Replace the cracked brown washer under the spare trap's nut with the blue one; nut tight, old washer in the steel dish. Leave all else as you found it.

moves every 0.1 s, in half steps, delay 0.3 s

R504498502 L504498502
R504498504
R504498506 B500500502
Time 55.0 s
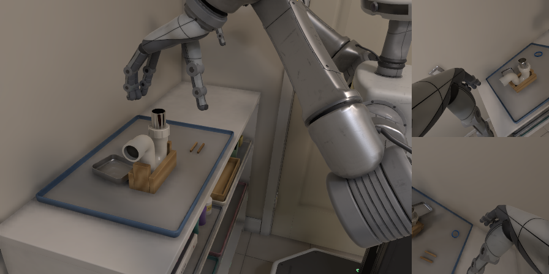C527 R498550506500600500407500536104t509490633i525612635m507613635r489613631e567523568 L486551387500600500593500464104t509510633i525388635m507387635r489387631e556560333

R504498510500502500500 B500500504
R507498514500504500500 B500500507
R509498518 B500500508
R509500522500504500500 B500500510
R511498526500504500500 B500500512
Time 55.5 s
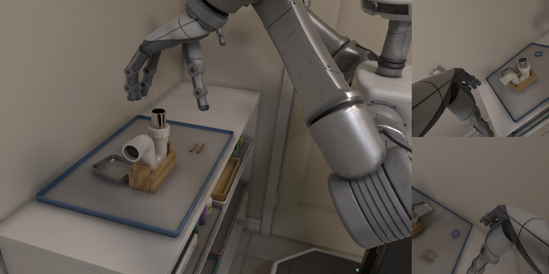C527 R498550506500600500407500536104t509490633i525612635m507613635r489613631e566523569 L487551386500600500594500465104t509510633i525388635m507387635r489387631e557560332

R511498528500506500500 B500500514
R513498529500506500500 B500500516
R513500533500508500500 B500500518
R514498539500508500500 B500500519
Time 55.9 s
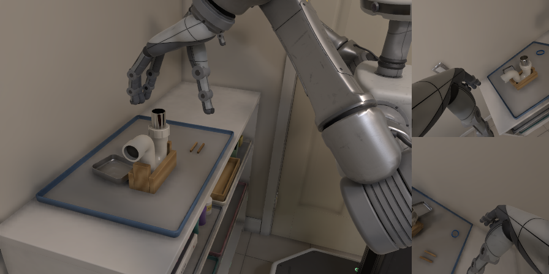C527 R498550506500600500407500536104t509490633i525612635m507613635r489613631e565524570 L489551382500600500595500467104t509510633i525388635m506387635r489387631e562560329

R516498541500508500500 B500500520
R516498543500508500500 B500500522
R516498543500508500500 B500500523
R516498545500510500500 B500500523
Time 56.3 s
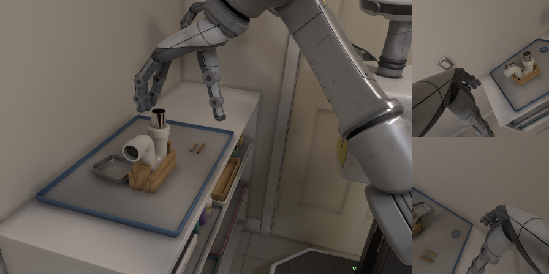C527 R498550506500600500407500536104t509490633i525612635m507613635r489613631e562524571 L494551374500600500596500472104t509510633i525388635m507387635r489387631e569560326

R518498547500510500500 B500500524
R518498549500510500500 B500500525
R518498549500510500500 B500500526
R518498549500510500500 B500500526
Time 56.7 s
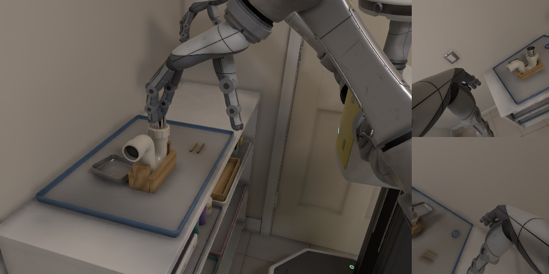C527 R498550506500600500407500536104t509490633i525612635m507613635r489613631e559524573 L500551365500600500598500479104t509510633i525388635m506387635r489387631e579560321

R518498549500510500500 B500500526
R518498551502510500500 B500500525
R518498549502510500500 B500500525
R518498549500510500500 B500500525
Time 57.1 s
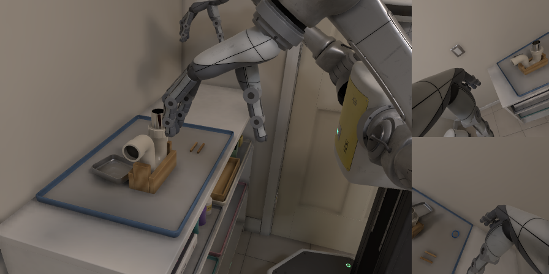C527 R498550506500600500407500536104t509490633i525612635m507613635r489613631e556525574 L508551356500600500599500486104t509510633i525388635m506387635r489387631e589560318

R518498547500510498500 B500500525
R516498545500510498500 B500500523
R516500543500510500500 B500500522
R514500543500508500500 B500500521
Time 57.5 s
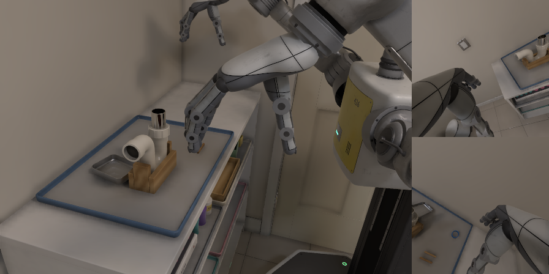C527 R498550506500600500407500536104t509490633i525612635m507613635r489613631e552526574 L516551347500600500600500493104t509510633i525388635m506387635r489387631e600560315

R514498539500508500500 B500500521
R514498537500508500500 B500500519
R513500533500506500500 B500500517
R511500532500506500500 B500500515
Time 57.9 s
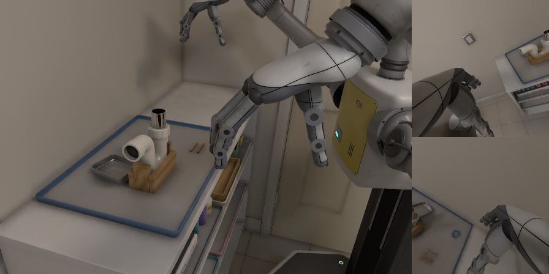C527 R498550506500600500407500536104t509490633i525612635m507613635r489613631e550526575 L524551340500600500600500499104t509510633i525388635m506387635r489387631e609560313

R509498528 B500500514
R507498524500504500500 B500500512
R507498520500504500500 B500500510
R507500518500504500500 B500500508
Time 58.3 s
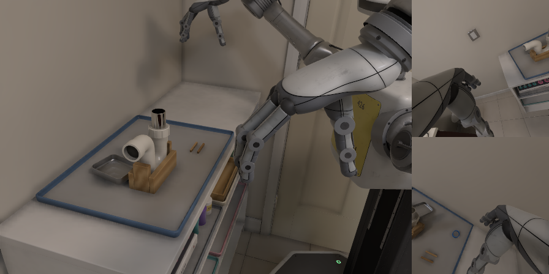C527 R498550506500600500407500536104t509490633i525612635m507613635r489613631e548527575 L530551334500600500600500504104t509510633i525388635m506387635r489387631e616560312

R507498514 B500500506
R504498510
hold
hold
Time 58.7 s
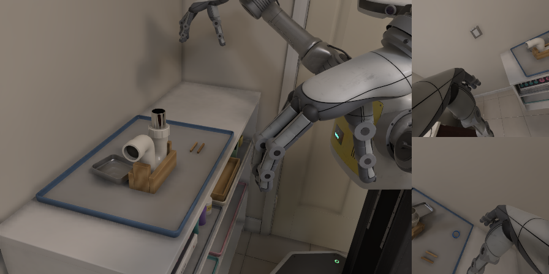C527 R498550505500600500407500536104t509490633i525612635m507613635r489613631e547528575 L533551331500600500600500507104t509510633i525388635m506387635r489387631e620560311

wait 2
Lr500509501
Lr499540495
Li501500500r500566467
Lr500557446
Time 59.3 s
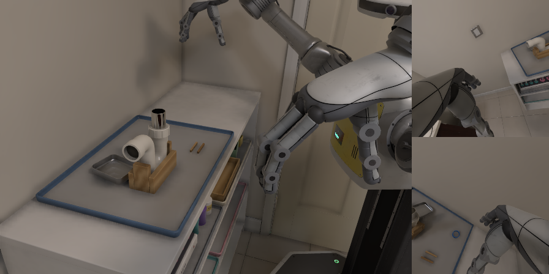C527 R498550505500600500406500535104t509490633i525612635m507613635r489613631e547528575 L534551331500600500600500507104t509510633i525388635m506387635r489387631e620560311

Lr502529450
Lr501506473
Lr501502491
Lr500500495
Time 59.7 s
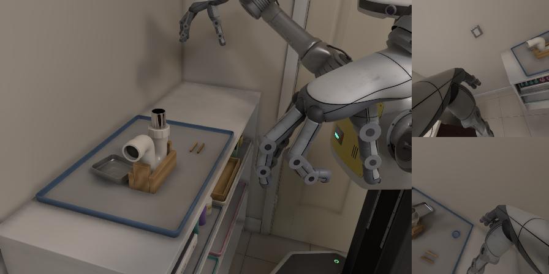C527 R498550505500600500406500535104t509490633i525612635m507613635r489613631e547528575 L534551331500600500600500507104t509510633i526388635m506387635r488455591e620560311

hold
Rr500491501
Rr499460495
Ri501500500r500434467
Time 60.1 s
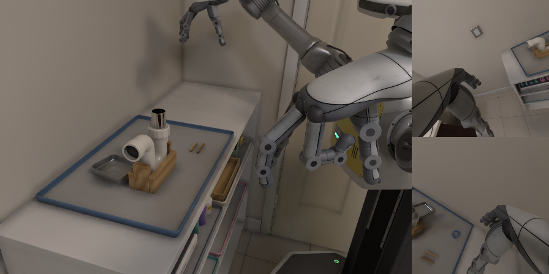C527 R498550505500600500406500535104t509490633i525612635m507613635r489613631e547528575 L534551331500600500600500507104t509510633i526388635m507387635r489457573e620560311

Rr500443446
Rr502471450
Rr501494473
Rr501499492
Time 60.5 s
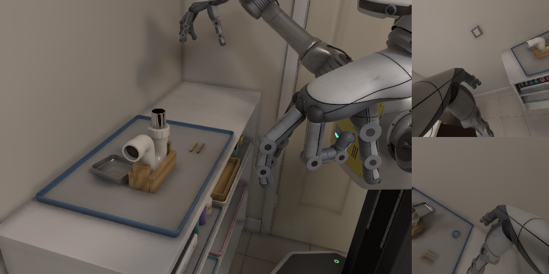C527 R498550505500600500406500535104t509490633i525612635m507613635r487558615e547528575 L534551331500600500600500507104t509510633i526388635m507387635r489457572e620560311

Rr500500495
L502498502
L498502500502500500500
L492508498506498502500e492508498
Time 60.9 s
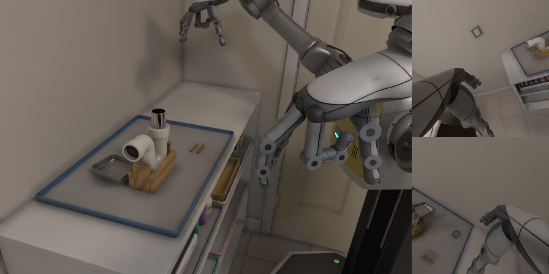C527 R498550505500600500406500535104t509490633i526612635m507613635r489543575e547528575 L534551331500600500600500507104t509510633i526388635m506387635r489457572e620560311

L486516499508496502500e484522495
L476526499512496502500e476534493
L464534501516496501500e468538493
L452540506520498501500e460542496
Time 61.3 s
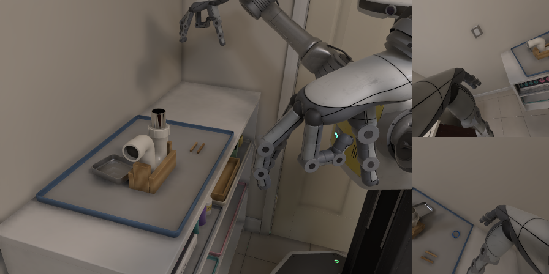C527 R498550506500600500406500535104t509490633i526612635m507613635r489543572e547528575 L532552331500600503600500508104t509510633i526388635m506387635r489457572e619562311

L441542516520498501500e446546498
L429546531522500501500e432554501
L416546549522502501500e412550508
L405546572520504499500e399550516
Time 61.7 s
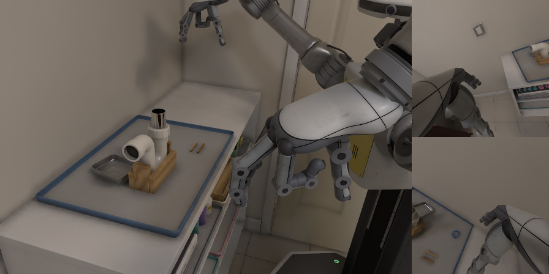C527 R498550505500600500406500535104t509490633i526612635m507613635r489543572e547528575 L524559332500599515600499510104t509510633i526388635m506387635r489457572e610571310

R502500504 L396542594516506497500
L393532618514510497500
L394524642510512498500e376516547
L401516664506514500500e372500559
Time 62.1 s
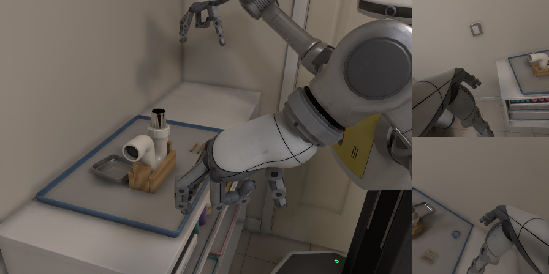C527 R498550505500600500406500535104t509490633i526612635m507613635r489543572e547528575 L506569343501596529600496508104t509510633i526388635m506387635r489457572e591580313

L411506680500516500500e373484569
Re500500498 L426498689494518500500e379468581
L440492695490516502500e388454589
L456488692486516505500e400444594
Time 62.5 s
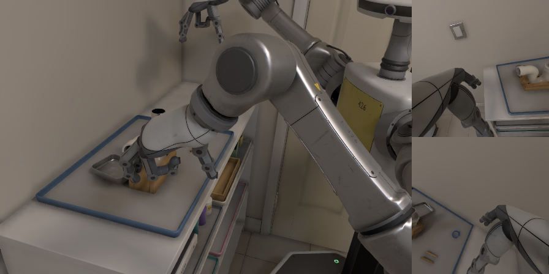C527 R498550506500600500406500535104t509490633i526612635m507613635r489543572e547527576 L485574373507594534600493498104t509510633i526388635m506387635r489457572e565579324

L469486681482514507500e412442598
L483488669480512509500e428440595
L492490652480512511500e444438590
L501492632480510511500e457438584
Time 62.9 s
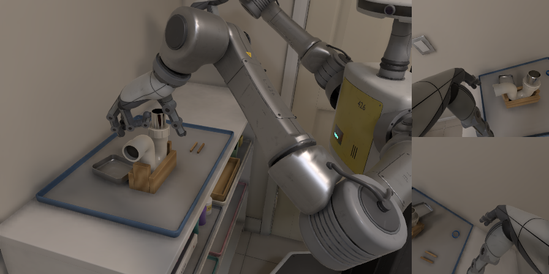C527 R498550506500600500406500535104t509490633i526612635m507613635r489543572e547527575 L473573411511596524599492487104t509510633i526388635m506387635r489457572e545568344

L505492610482508511500e469444575
L508494588484506511500e477454565
L507496566486504511500e484464553
L506496546490504508500e490474538
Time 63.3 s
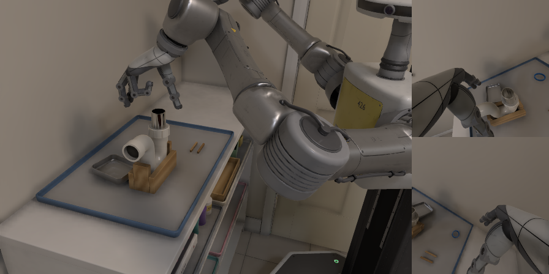C527 R498550506500600500406500535104t509490633i526612635m507613635r489543572e547527576 L471572440506599509598496480104t509510633i526388635m507387635r489457572e535554361

L505496526e495486522
L504498510
hold
L502498498
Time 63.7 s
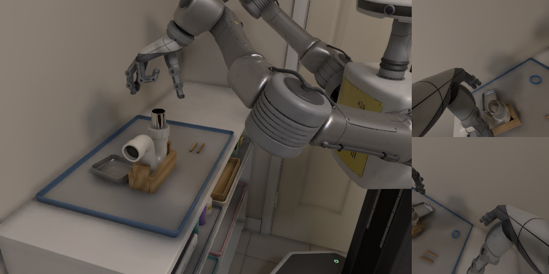C527 R498550506500600500406500535104t509490633i526612635m507613635r489543572e547527576 L472571453500600500597500477104t509510633i526388635m507387635r489457572e533548369

hold
hold
hold
L504498498
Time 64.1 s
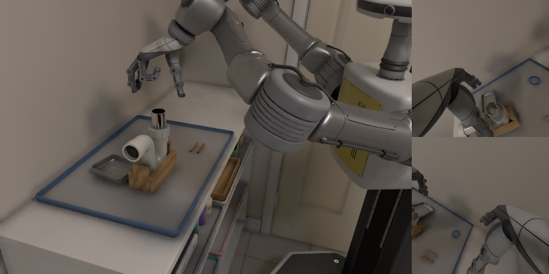C527 R498550506500600500406500535104t509490633i526612635m507613635r489543572e547527576 L472571453500600500597500477104t509510633i526388635m507387635r489457572e533548370

L506496496
hold
hold
hold
L502516498500514500500t500497501i500502501m500501500
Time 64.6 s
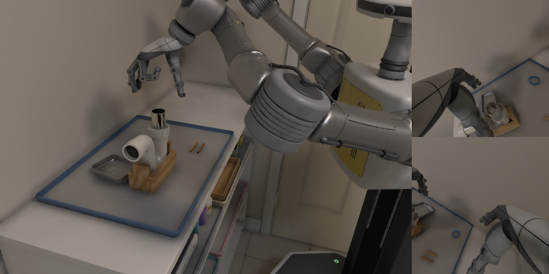C527 R498550506500600500406500535104t509490633i526612635m507613635r489543572e547527576 L472571453500600500597500477104t509510633i526388635m506387635r489457572e533548369

L500532498500528500500t501494501i500505501m500505500
L500544494500534500500t501491501i500509501m500508500
L500542496500536502500t502489500i500509500m500510500
L502542496500536502500t502491499m500511500
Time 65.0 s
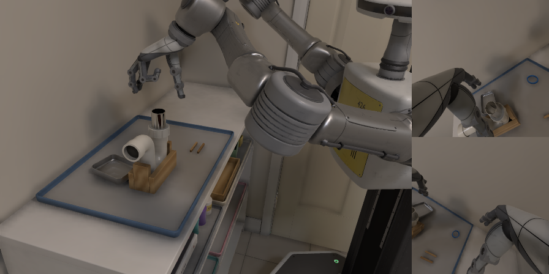C527 R498550506500600500406500535104t509490633i526612635m507613635r489543572e547527576 L472574453500600500595500468102t509508634i526390636m506389635r489457572e533551367

L502542496500536500500t501491500m500511500
L500542496500534498500t500497500i500502498m500505500
L500544498500532500500t501497500i500502499m500504500
L502548500502520500500i500503500
